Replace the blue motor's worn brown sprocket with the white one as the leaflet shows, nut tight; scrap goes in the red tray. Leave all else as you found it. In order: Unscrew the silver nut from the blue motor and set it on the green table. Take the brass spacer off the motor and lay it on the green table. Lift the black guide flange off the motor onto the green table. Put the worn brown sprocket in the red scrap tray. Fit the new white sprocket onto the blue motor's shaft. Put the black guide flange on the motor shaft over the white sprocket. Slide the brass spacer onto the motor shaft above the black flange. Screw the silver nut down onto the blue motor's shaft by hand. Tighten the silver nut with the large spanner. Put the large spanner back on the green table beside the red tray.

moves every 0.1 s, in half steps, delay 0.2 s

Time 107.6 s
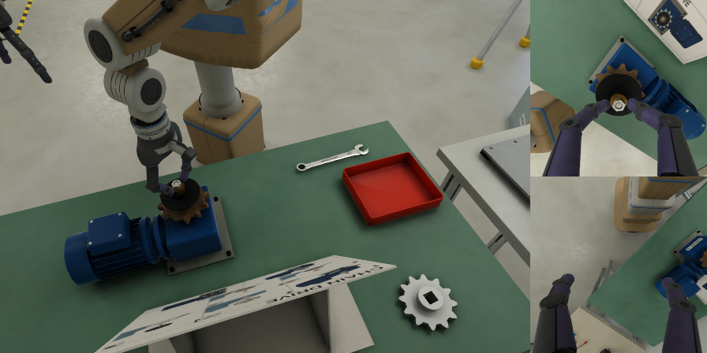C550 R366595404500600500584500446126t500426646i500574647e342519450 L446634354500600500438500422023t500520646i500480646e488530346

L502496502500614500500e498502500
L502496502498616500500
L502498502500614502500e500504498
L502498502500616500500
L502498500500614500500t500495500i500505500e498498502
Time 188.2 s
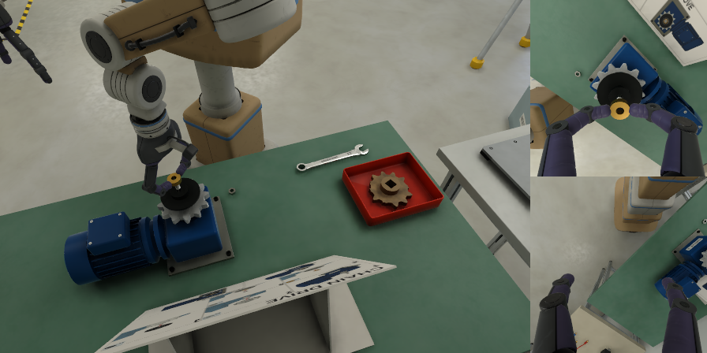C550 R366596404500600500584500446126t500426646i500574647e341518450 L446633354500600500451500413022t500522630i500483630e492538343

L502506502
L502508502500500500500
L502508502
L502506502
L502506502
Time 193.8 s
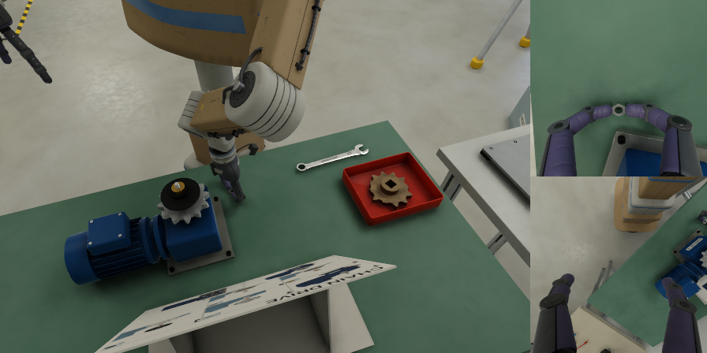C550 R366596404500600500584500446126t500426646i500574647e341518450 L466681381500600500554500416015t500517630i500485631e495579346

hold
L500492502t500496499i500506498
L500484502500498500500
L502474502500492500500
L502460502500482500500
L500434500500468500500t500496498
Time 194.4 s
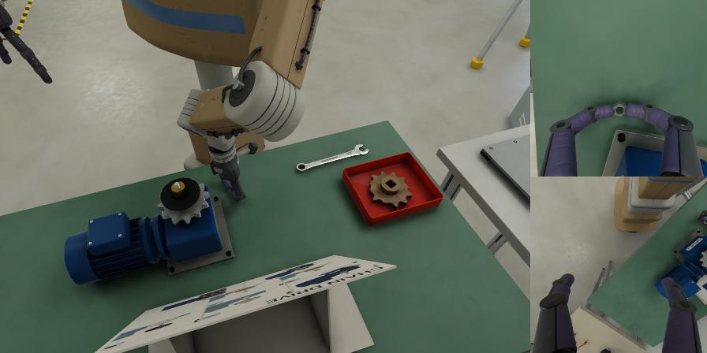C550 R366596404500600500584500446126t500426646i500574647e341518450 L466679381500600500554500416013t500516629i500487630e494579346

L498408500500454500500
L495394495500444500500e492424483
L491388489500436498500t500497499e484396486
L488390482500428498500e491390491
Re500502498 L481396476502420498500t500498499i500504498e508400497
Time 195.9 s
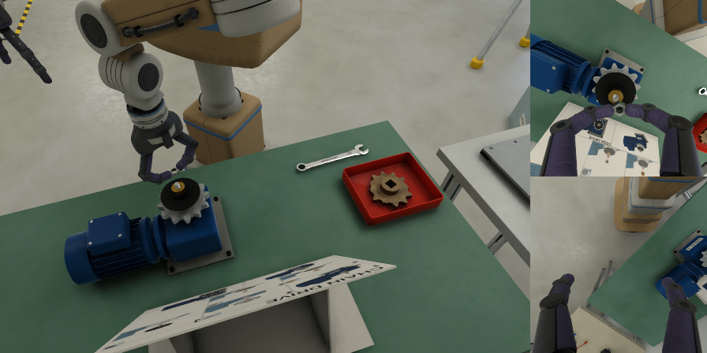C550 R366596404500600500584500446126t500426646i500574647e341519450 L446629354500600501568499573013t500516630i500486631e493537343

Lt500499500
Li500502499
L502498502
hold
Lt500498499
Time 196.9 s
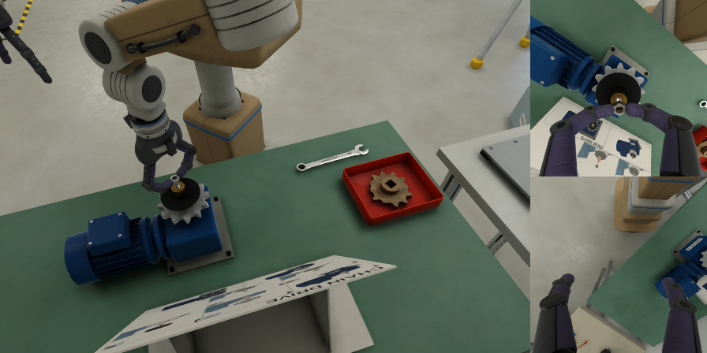C550 R366596404500600500584500446126t500426646i500574647e341519450 L446633354500600500561500579014t500517630i500486631e493540342

L500508502
L500506502
L502506502
L502506502
L502504502
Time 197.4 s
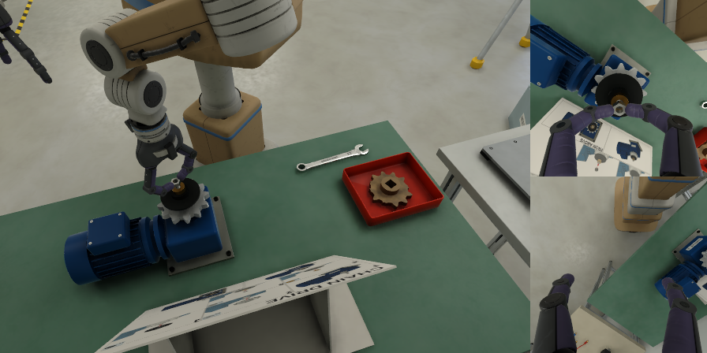C550 R366596404500600500584500446126t500426646i500574647e341519450 L445635353500600500561500579014t500517630i500486631e492541342

hold
Li500503499
Lt500498499i500504498
Lt500497499
L502498502500526500500
L502498502500570500500i500504498
L502498502498600500500e494484503
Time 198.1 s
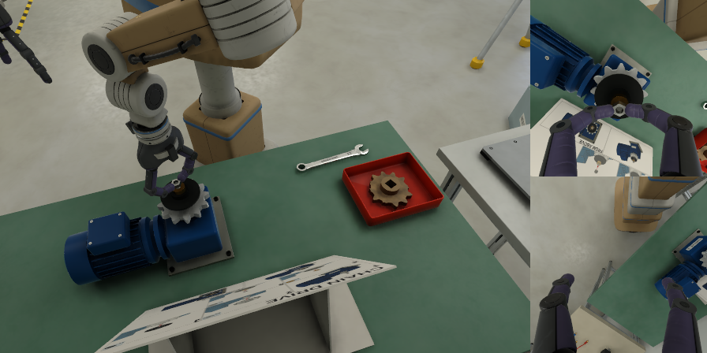C550 R366596404500600500584500446126t500426646i500574647e341519450 L446636353500600500563500578013t500516630i500486630e492542342

L502498502498610500500
L502498502500612500500
L504498502500610500500e491480507
L504498500500610500500
L502498500500614500500
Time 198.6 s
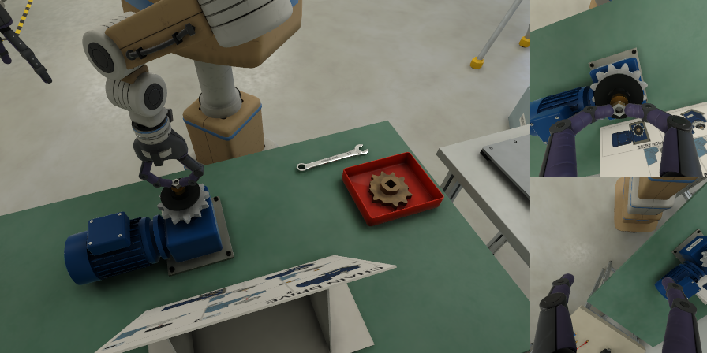C550 R366596404500600500584500446126t500426646i500574647e341518450 L445636353500600500600500493013t500516630i500486630e491539343

L502498500500612500500
L504498500500612500500i500506498
L504498500500612500500e489482509
L504498500500614500500e493488505
L504498500500614500500
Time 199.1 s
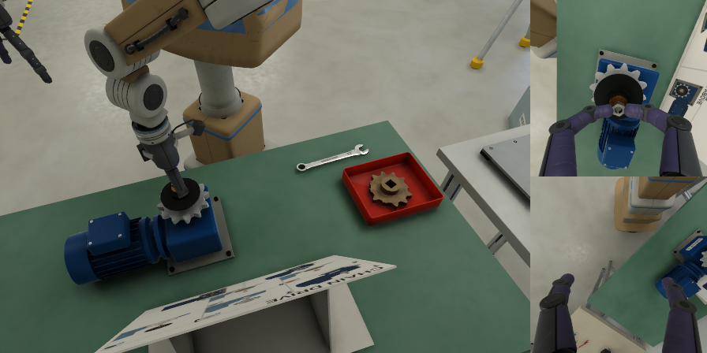C550 R366596404500600500584500446126t500426646i500574647e341518450 L445636354500600500543500410013t500515630i500485631e489534345

L504498500500612500500
L502498500498612500500i500505498e500506498
L502498500498612500500t500499500
L504498498500610500500e500508498
L502496500500612500500i500504498
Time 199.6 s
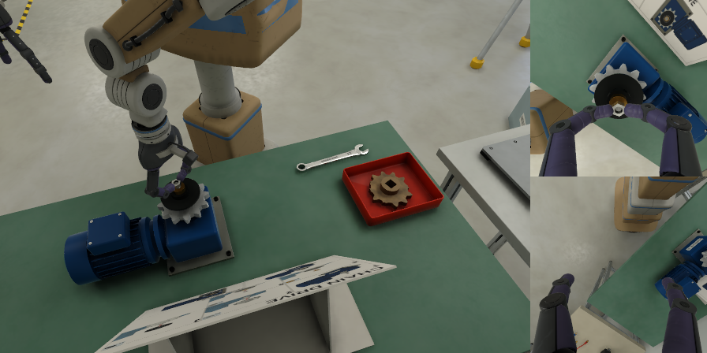C550 R366596404500600500584500446126t500426646i500574647e341519450 L445637354500600500441500419013t500515630i500486631e488532346

L502498500500612500500t500499499e498502500
L502498500500614502500
L502498500500612502500t500499499
L502496500500614500500i500504498e500506498
L500496502500612500500t500498499i500505498
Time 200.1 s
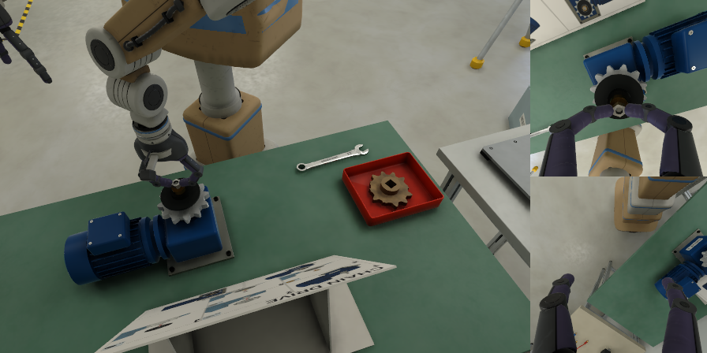C550 R366596404500600500584500446126t500426646i500574647e341518450 L446637353500600500401500512014t500516630i500486631e488532346

L502498502500612500500t500497499e500506498
L502498502500610500500
L502498502500614500500
L502496502500612500500
L502496502500610500500
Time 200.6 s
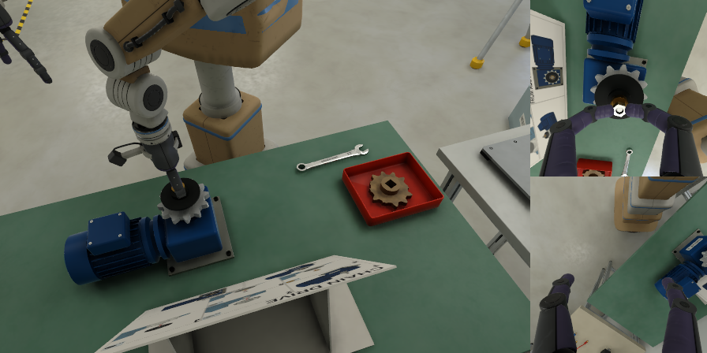C550 R366596404500600500584500446126t500426646i500574647e341518450 L446637353500600500474500597013t500517630i500487630e488531346

L502498502500590500500t500499499i500502499
L504500502500546500500t500501500i500501500
L504498502500488500500t500502500i500498500
L502498502500430500500t500504500i500496500
L502498502500396500500t500505500i500495499
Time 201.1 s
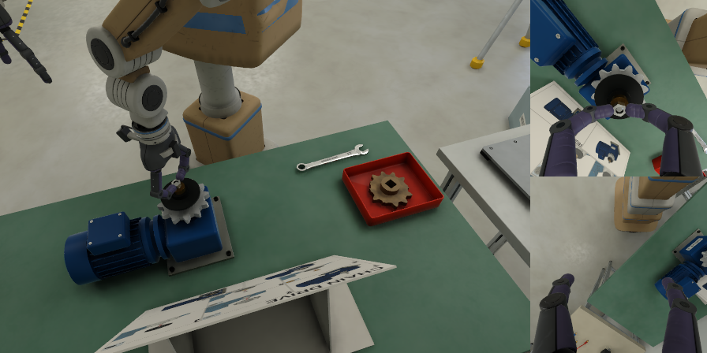C550 R366596404500600500584500446126t500426646i500574647e341518450 L446637353500600500532500595015t500517630i500486631e486529347

L502498502500384500500t500503500
L502498502500386500500t500501500i500497500
L502498502500386500500t500499500
L502498502498384500500
L502498502498386500500e502514496
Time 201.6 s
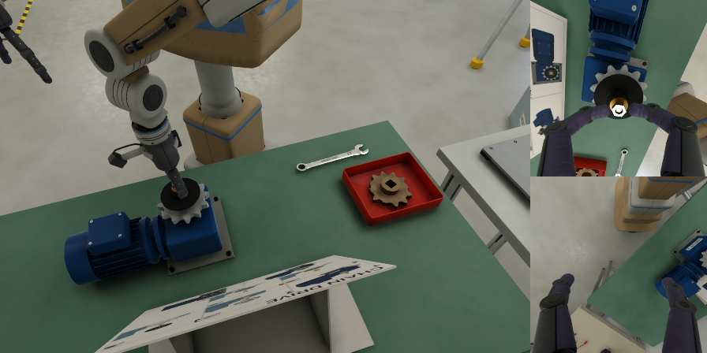C550 R366596404500600500584500446126t500426646i500574647e341518450 L446637354500600501431500572024t500521630i500481630e489535344

L502498502500384500500
L502496502500386500500
L502498502500384500500
L502498502500386500500
L502498502500384500500e502514496
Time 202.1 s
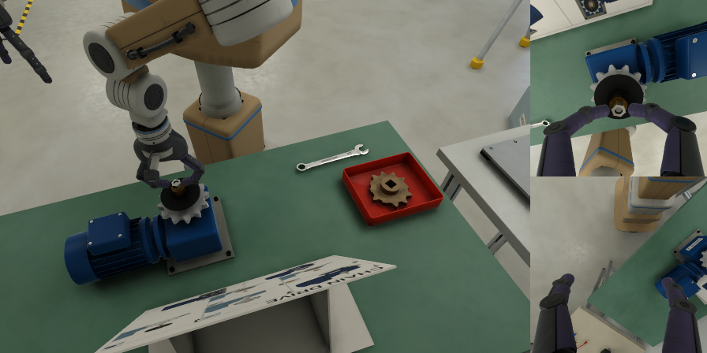C550 R366595404500600500584500446126t500426646i500574647e341519450 L446637354500600500402500482024t500521630i500480631e491539343

L502498502500384500500
L502498504500386500500
L502498504500386500500e496502502
L502498502500384500500
L502496502500386500500e496504502
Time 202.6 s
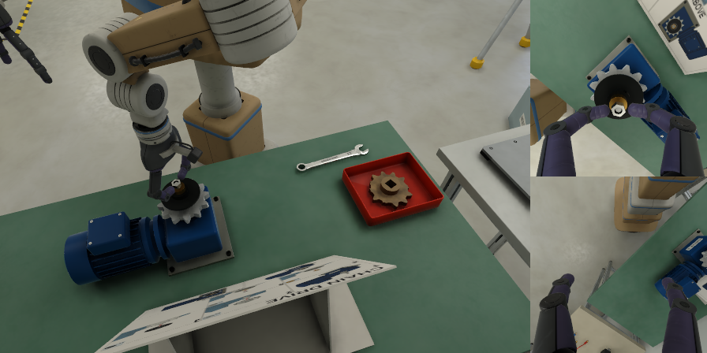C550 R366596404500600500584500446126t500426646i500574647e341518450 L446637354500600500472500404024t500521630i500480631e492543342

L502496502500384500500e496496502
L502498502500384500500
L500498502500386500500e500508498
L502498502500386500500e496496502
L502498502500386500500t500495500i500505500
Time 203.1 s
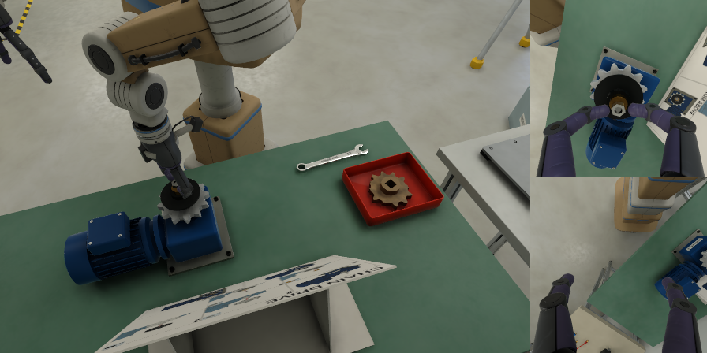C550 R366596404500600500584500446126t500426646i500574647e341518450 L446637354500600500573500431024t500521630i500480631e492543342

L502498504500384500500e498502500
L502498502500410500500t500495500i500505500e494490503
L502496502500452500500t500498498i500505497
L502496502500512500500t500493495i500513492
L502498502500570500500t500488491i500520486
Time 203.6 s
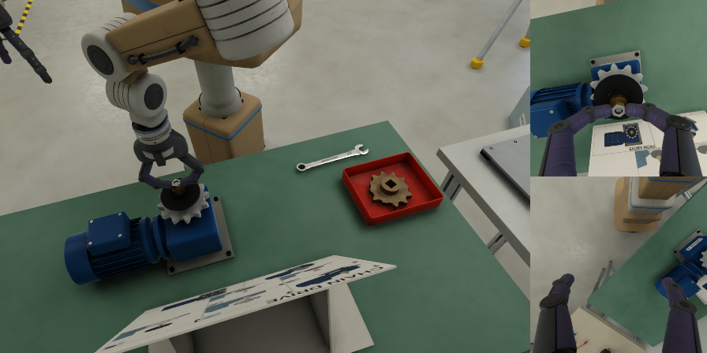C550 R366595404500600500584500446126t500426646i500574647e341518450 L446637354500600500598500519015t500516631i500484631e491542342

L502496502500606500500t500489493i500518489
L502496502500614500500t500489495i500517491
L502496502500616500500t500491495i500515492
L502496502500616500500t500492496i500514493
L502498502500616500500t500494496i500511494e493482505
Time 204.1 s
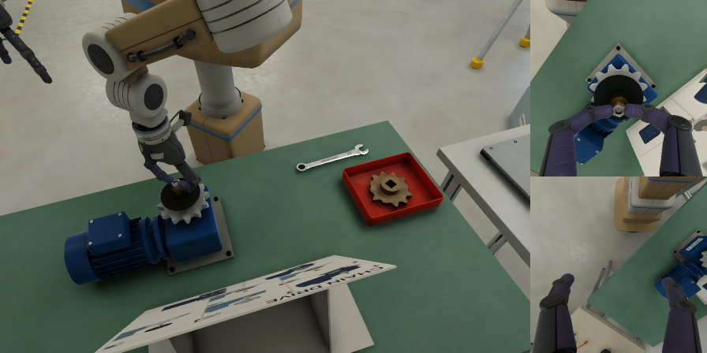C550 R366596404500600500584500446126t500426646i500574647e341518450 L446637354500600500584500446012t500515629i500486630e491540343

L502498502500616500500t500495498i500509496
L502496502500614500500t500496498i500507496
L502496502500616500500t500497498i500506497
L502498502500616500500t500497498i500505497e489480509
L502498502500616500500t500498499i500505498
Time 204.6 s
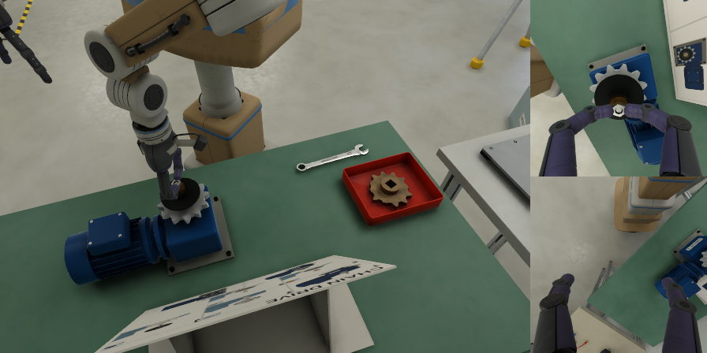C550 R366596404500600500584500446126t500426646i500574647e341518450 L446637354500600500490500401013t500515630i500486630e489536344

L502496502500614500500
L502496502500616500500t500497499e498502500
L502498502500614500500t500496498i500506497
L502498502500616500500e498504500
L502496502500616502500e502504498
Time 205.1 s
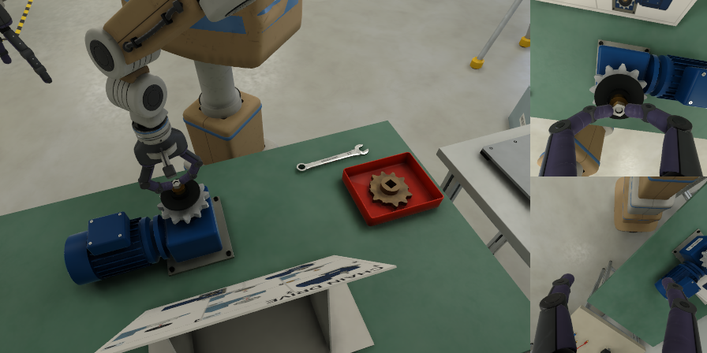C550 R366595404500600500584500446126t500426646i500574647e341518450 L446637354500600500407501464013t500516630i500486630e488533346

L502498502500614502500
L502498502500614500500t500497499e496508500
L502498502500618500500
L502498502500616500500e500506498
L502496502500616500500
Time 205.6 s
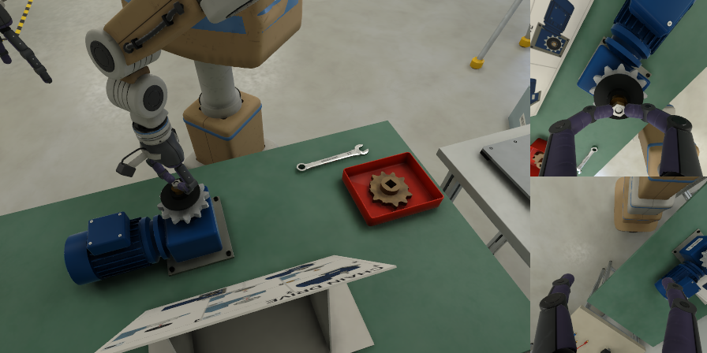C550 R366596404500600500584500446126t500426646i500574647e341518450 L446637354500600500425500566013t500515630i500486630e488533346

L502498502500616500500
L502498504500618500500
L502496504500588500500
L502496502500544500500
hold
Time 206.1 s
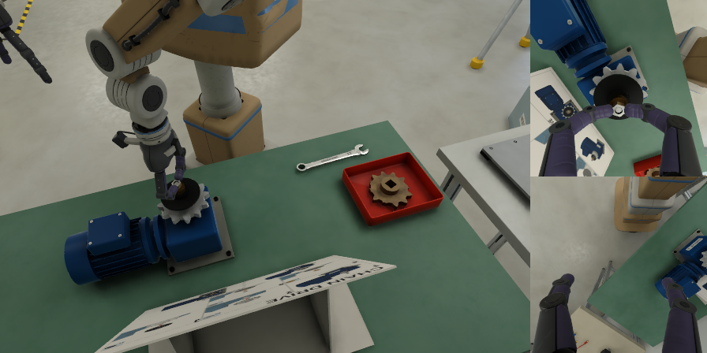C550 R366596404500600500584500446126t500426646i500574647e341518450 L446637354501600500523500597013t500515630i500485630e487531347

L502498502
hold
L502498502500502502500t500499500i500503499
L502498502500504502500t500500501i500501500
L502496502500478500500t500502500i500498500
L502498502500430500500t500504500i500496500
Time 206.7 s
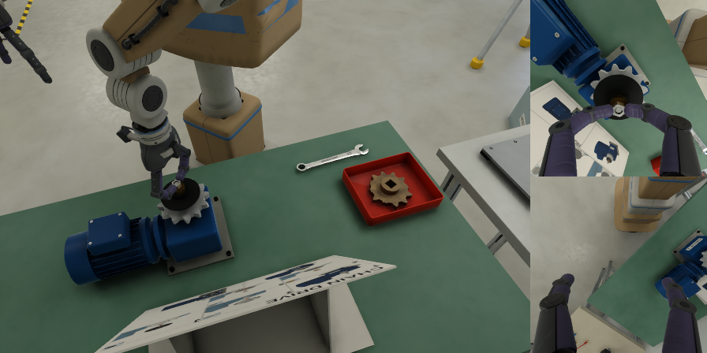C550 R366596404500600500584500446126t500426646i500574647e341518450 L445637354500600500534500594013t500515630i500485630e487530347

L502498502500396500500t500504499i500496499
L502498502500384500500i500497500
L502498502500384500500i500498500
L502498502500384500500t500501500
L502498502500386500500e502514496
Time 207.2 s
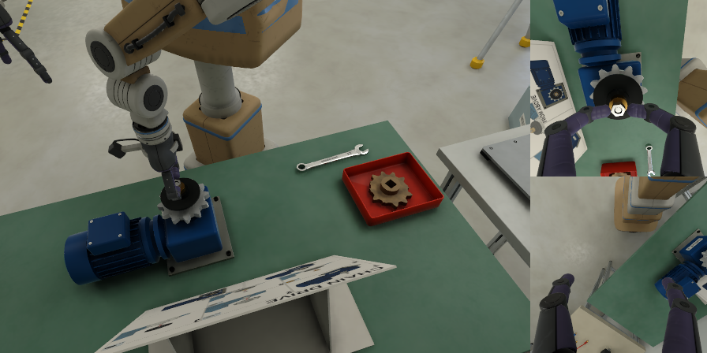C550 R366596404500600500584500446126t500426646i500574647e341518450 L445637354500600500469500595022t500520630i500481630e488534345

L502498502500386500500
L502496502498384500500
L500496502498384500500
L502498502500384500500
L502498502500386500500
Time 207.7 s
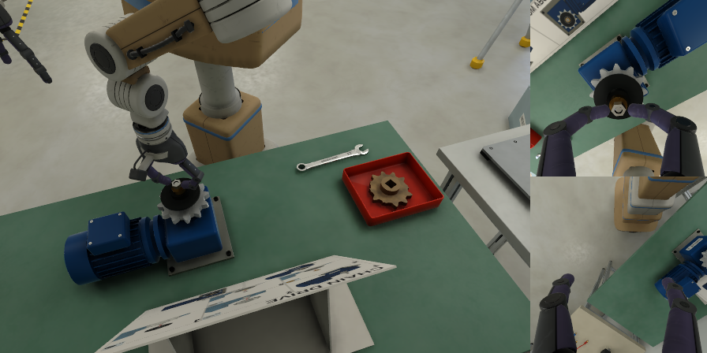C550 R366595404500600500584500446126t500426646i500574647e341519450 L446637354500600500401500515023t500520630i500480630e491538343

L502498502500386500500e500514498
L502498502500386500500
L502498502500386500500
L502498502500384500500e496498502
L502498502500384500500
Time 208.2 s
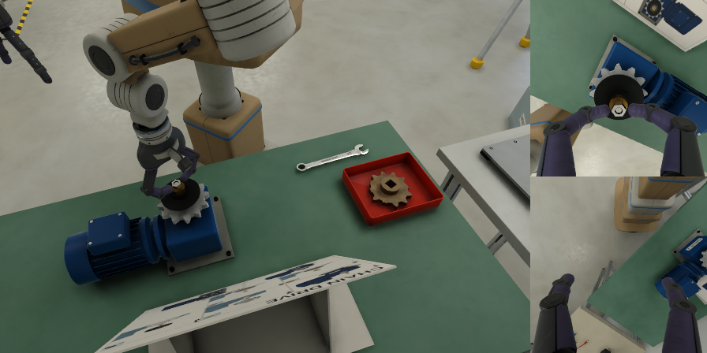C550 R366596404500600500584500446126t500426646i500574647e341519450 L446637354500600500451500413023t500520630i500480630e492544342

L500496504500384500500e498500500
L502498504500384500500e498498500
L502498502500384500500
L502498502500384500500e496500502
L502498502500382500500e496496502
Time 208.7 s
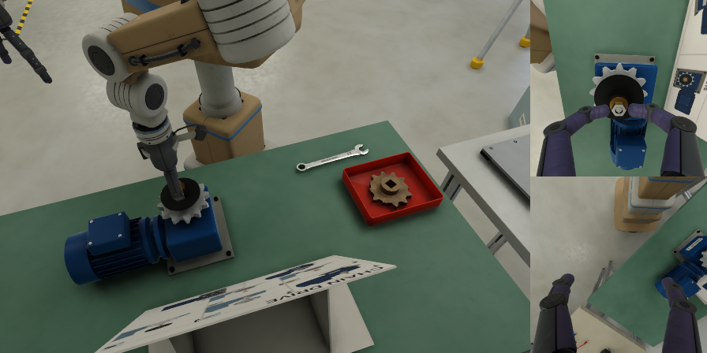C550 R366595404500600500584500446126t500426646i500574647e341518450 L446637354500600500545500411023t500520630i500480630e492543342

L500496502500382500500t500495500i500505500
L502496502500386500500e502500498
L504498500500412500500t500495500
L502498502500452500500t500498499i500505498e500496500
L502498502500512500500t500493495i500514492
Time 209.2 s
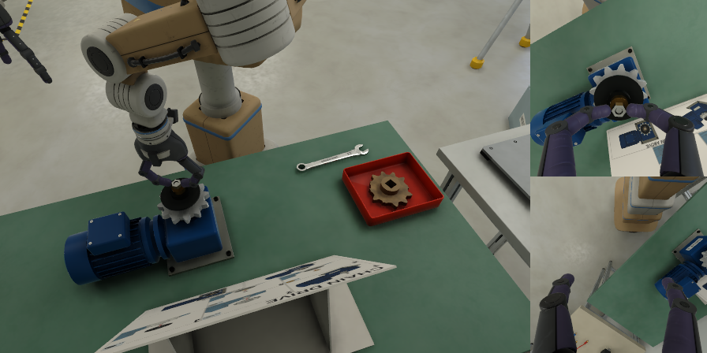C550 R366596404500600500584500446126t500426646i500574647e341518450 L446637354500600500600500509016t500517630i500484631e492543342

L502498502500570500500t500488492i500521486
L502496502500604500500t500489493i500518488
L502496502500616500500t500489495i500518490
L502496502500616500500t500491496i500515492
L502496502500614502500t500492496i500513493
